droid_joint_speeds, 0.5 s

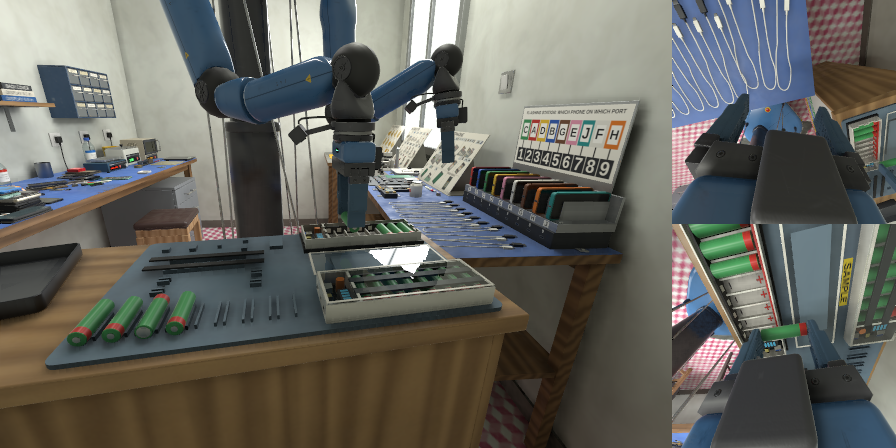R joints -26 18 83 0 -100 -46, 500 -15 943, 0 -1 -100, 95 -31 0, 64. L joints 26 -6 123 0 -109 15, 379 360 1008, 13 6 -99, 65 -76 4, 94. Torso joints 816. Base. Camera 926 -296 1102, -81 48 -33, 51 86 1

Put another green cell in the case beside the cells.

[-0.31, 0.10, -0.23, 0.00, 0.13, 0.31, 0.47, 0.00, 0.00, 0.00, 0.00, 0.00, 0.00, 0.00, 0.000, 0.000, 0.000, 0.000]
